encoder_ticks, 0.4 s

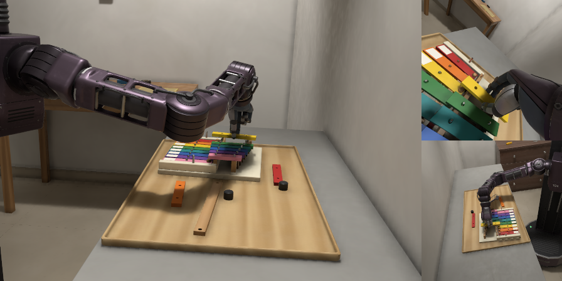R joints 48 68 -34 88 84 -70 -16, 520 -367 82, 0 0 -100, 89 45 0, 18, tips 14 23 104, 21 54 106, 5 53 105, -9 33 51, -18 35 43. Torso joints 541. Base. Camera -532 -981 401, 80 53 -27, 56 -83 4
2593,2816,1661,3051,3004,1256,1864,18,14,23,104,21,54,106,5,53,105,-9,33,51,-18,35,43,541,0,0,2048

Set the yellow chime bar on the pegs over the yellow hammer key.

2586,2816,1662,3051,3010,1264,1835,3,14,34,101,20,48,104,5,48,103,-9,34,50,-18,35,42,541,0,0,2048
